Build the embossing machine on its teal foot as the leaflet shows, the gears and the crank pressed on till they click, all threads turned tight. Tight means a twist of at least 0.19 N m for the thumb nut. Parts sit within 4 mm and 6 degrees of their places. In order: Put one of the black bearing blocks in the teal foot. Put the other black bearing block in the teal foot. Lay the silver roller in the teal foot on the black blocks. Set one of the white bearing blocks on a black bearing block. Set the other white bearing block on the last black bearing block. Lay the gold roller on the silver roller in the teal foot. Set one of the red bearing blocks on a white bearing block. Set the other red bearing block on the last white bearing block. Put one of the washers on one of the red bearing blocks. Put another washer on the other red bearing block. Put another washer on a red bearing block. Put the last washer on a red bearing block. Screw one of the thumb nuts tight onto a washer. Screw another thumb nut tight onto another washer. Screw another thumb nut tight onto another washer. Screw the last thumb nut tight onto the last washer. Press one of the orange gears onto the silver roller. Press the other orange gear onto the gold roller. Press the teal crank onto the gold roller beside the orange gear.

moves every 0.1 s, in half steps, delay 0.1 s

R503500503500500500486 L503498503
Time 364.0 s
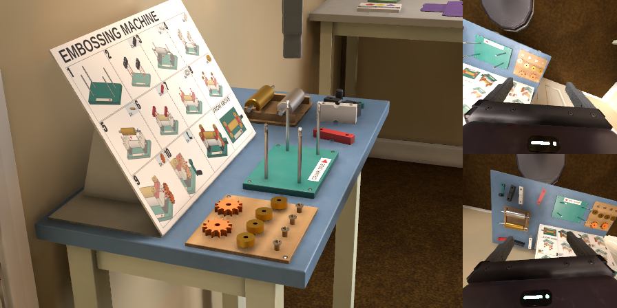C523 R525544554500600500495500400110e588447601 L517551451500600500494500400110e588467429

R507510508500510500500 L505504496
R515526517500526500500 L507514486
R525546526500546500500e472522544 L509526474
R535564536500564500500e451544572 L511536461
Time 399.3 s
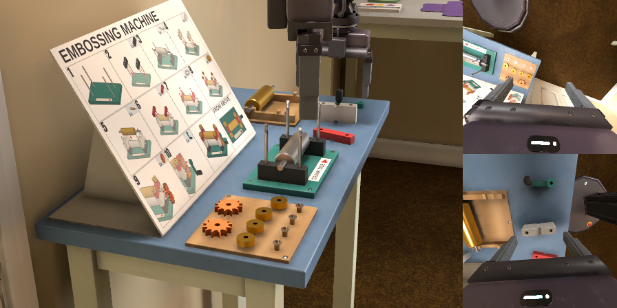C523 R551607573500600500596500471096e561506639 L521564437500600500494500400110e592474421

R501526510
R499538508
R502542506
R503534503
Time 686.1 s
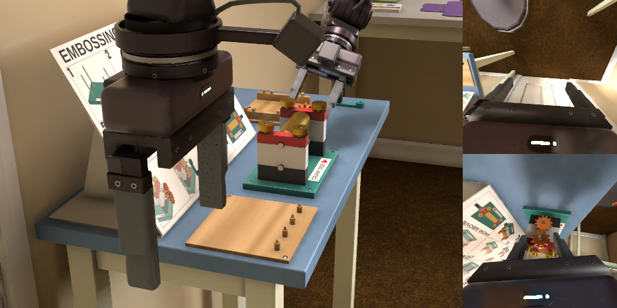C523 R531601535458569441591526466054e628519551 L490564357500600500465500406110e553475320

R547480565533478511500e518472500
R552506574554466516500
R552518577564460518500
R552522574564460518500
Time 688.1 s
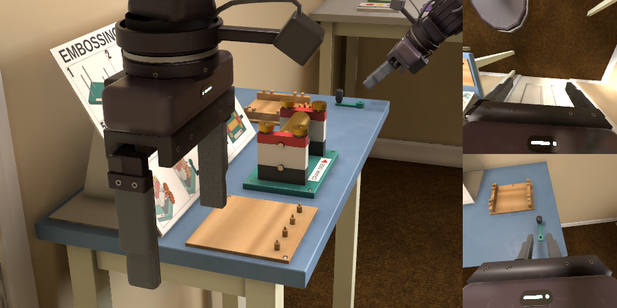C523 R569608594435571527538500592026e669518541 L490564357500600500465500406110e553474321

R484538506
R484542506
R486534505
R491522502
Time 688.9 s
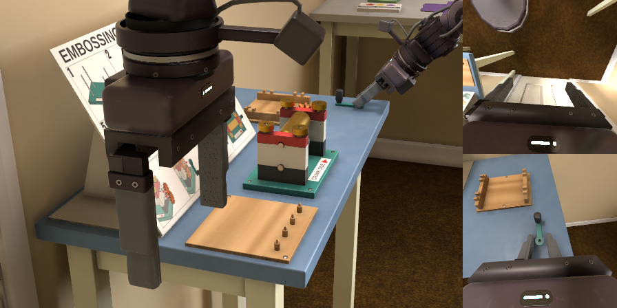C523 R565620596435571527538500592026e657518547 L490564357500600500465500406110e553474321

hold
R502498499
hold
hold
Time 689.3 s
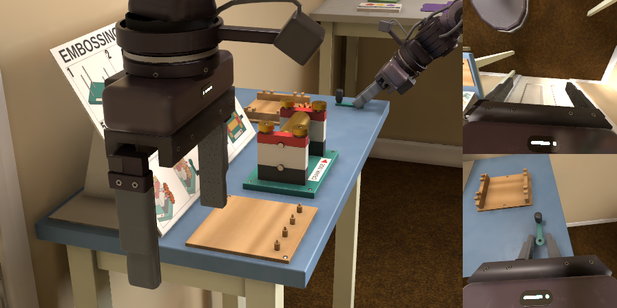C523 R564620596435571526538500593018e656518547 L490564357500600500465500406110e553474321

hold
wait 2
R502484499
R499470496497502500500
R491460481485512495500
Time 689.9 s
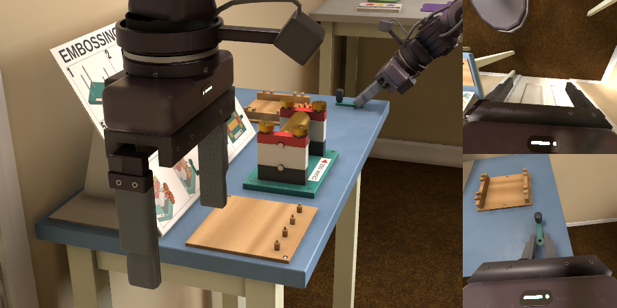C523 R565619596435571526538500593016e657518546 L490564357500600500465500406110e553474321

R481458463470524487500
R472470444456534480500
R467486433446540475500
R464494428441544472500
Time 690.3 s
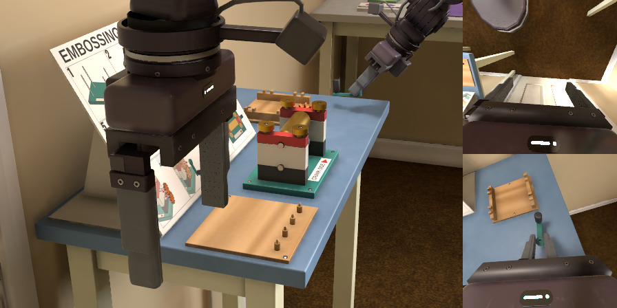C523 R561611589445581520553515583016e658517546 L490564357500600500465500406110e553474321

R462494427439544473500
R462492424439544473500
R464490423441544472500
R463490421441544472500
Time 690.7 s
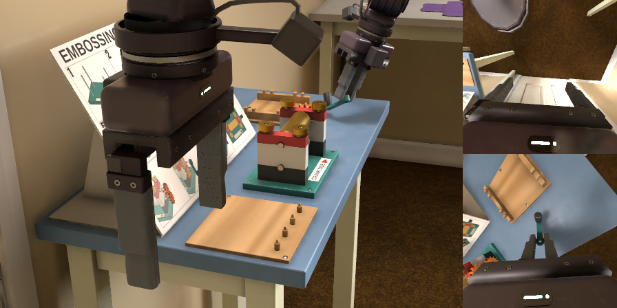C523 R552610573465594494581533549016e641515551 L490564357500600500465500406110e553474321

R461488422441544475500
R460486424441544475500
R458484425441544475500
R461484428444542475500
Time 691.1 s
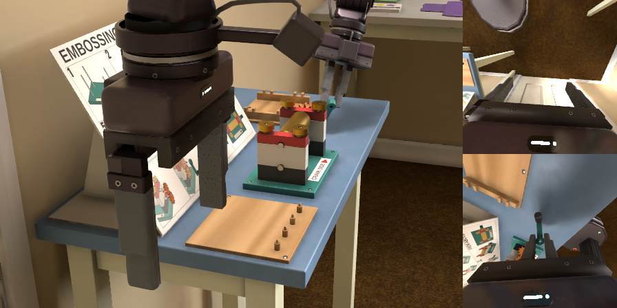C523 R543608557477589461596527504016e622516551 L490564357500600500465500406110e553474320

R463486434448540477500
R472488450460530482500
R482490468474520488500
R493494483486510496500
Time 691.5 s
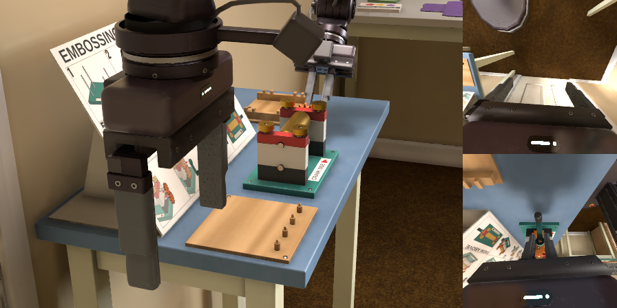C523 R535605543476574436595504469016e611522548 L490564357500600500465500406110e553474320

hold
hold
hold
R499498490
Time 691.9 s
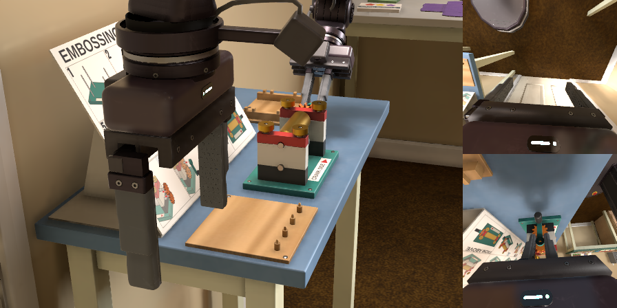C523 R534604541475570433594500465016e611523548 L490564357500600500465500406110e553474320

R495498483
R497498484
R498498489
R499498493
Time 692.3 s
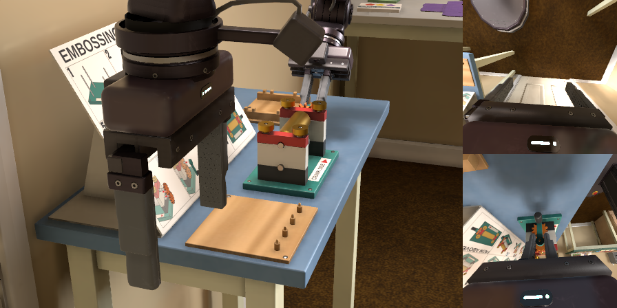C523 R533604538475570433594500465016e612523548 L490564357500600500465500406110e553474320

R499498493
R499498493
R501498492
R499498490
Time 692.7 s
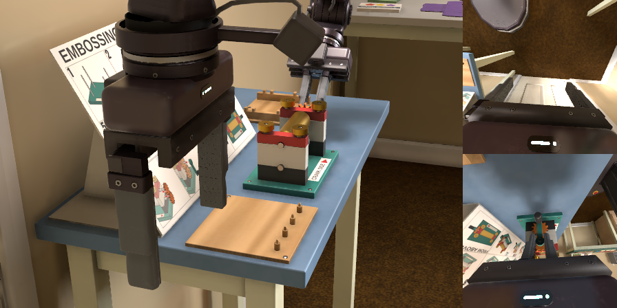C523 R532604537475570433594501465016e612523548 L490564357500600500465500406110e553474320

R498498489
R498498489
R499498490
hold
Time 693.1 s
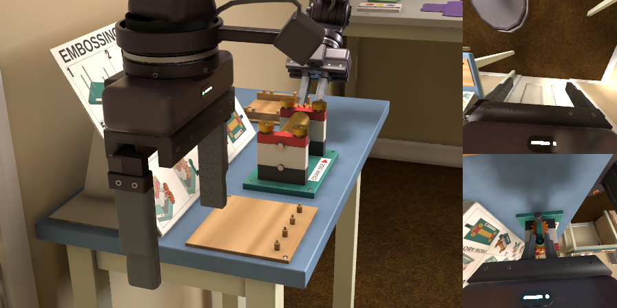C523 R531604535475570433594501465016e612524548 L490564357500600500465500406110e553474320

R501498492
hold
hold
R497496484
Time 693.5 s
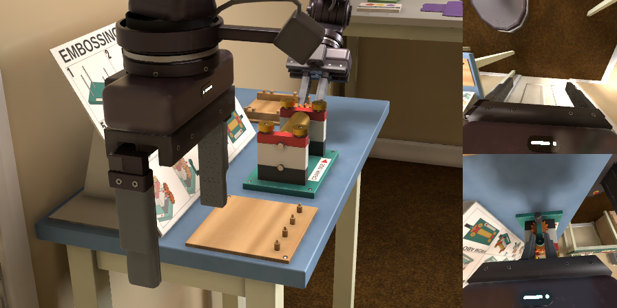C523 R532604535475570434594501465016e613524548 L490564357500600500465500406110e553474320

R493494477
R491492471
R488492465
hold
